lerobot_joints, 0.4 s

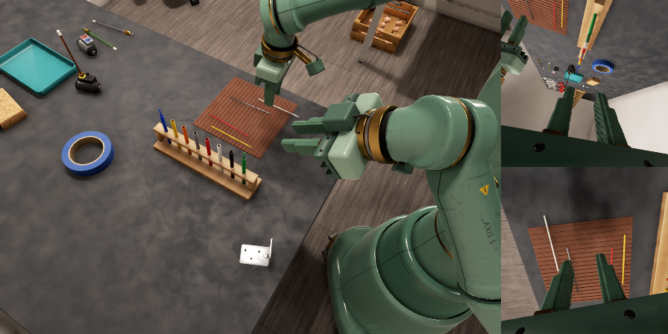R joints 30 38 -35 96 85 -118 99, 438 -291 120, 3 -1 -100, 46 89 1, 29. L joints 23 2 -47 120 33 -97 53, 430 -59 279, 64 -46 -61, 53 85 -8, 26. Torso joints 447. Camera 517 250 705, -3 -52 -86, -100 4 1
{"right_j1.pos": 29.9, "right_j2.pos": 38.5, "right_j3.pos": -35.4, "right_j4.pos": 96.5, "right_j5.pos": 84.8, "right_j6.pos": -118.2, "right_j7.pos": 98.5, "right_grip.pos": 26, "left_j1.pos": 22.9, "left_j2.pos": 2.4, "left_j3.pos": -46.7, "left_j4.pos": 120.1, "left_j5.pos": 32.5, "left_j6.pos": -97.3, "left_j7.pos": 52.9, "left_grip.pos": 23, "t1.pos": 447.3}

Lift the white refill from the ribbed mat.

{"right_j1.pos": 20.3, "right_j2.pos": 42.0, "right_j3.pos": -29.9, "right_j4.pos": 92.4, "right_j5.pos": 78.4, "right_j6.pos": -106.9, "right_j7.pos": 90.6, "right_grip.pos": 26, "left_j1.pos": 25.1, "left_j2.pos": 2.8, "left_j3.pos": -47.9, "left_j4.pos": 118.7, "left_j5.pos": 32.9, "left_j6.pos": -91.7, "left_j7.pos": 49.5, "left_grip.pos": 23, "t1.pos": 447.5}
